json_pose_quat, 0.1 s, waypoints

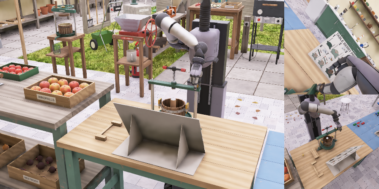R 497 100 273, 1 1 -100, 100 3 1, 32, tips 16 7 104, 13 66 105, 6 36 62, -9 34 55. Base. Camera 2060 545 938, -82 -40 -40, -43 90 -2
{"arm": {"position": [0.497, 0.100, 0.273], "rotation": [0.000, 0.696, 0.718, 0.004], "gripper": 0.032, "thumb": [0.016, 0.007, 0.104], "index": [0.013, 0.066, 0.105], "middle": [0.006, 0.036, 0.062], "ring": [-0.009, 0.034, 0.055]}, "base": [0.000, 0.000, 0.000]}

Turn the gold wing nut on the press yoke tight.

{"arm": {"position": [0.498, 0.096, 0.273], "rotation": [-0.001, 0.696, 0.718, 0.001], "gripper": 0.012, "thumb": [0.014, 0.016, 0.104], "index": [0.012, 0.067, 0.105], "ring": [-0.009, 0.034, 0.054]}}
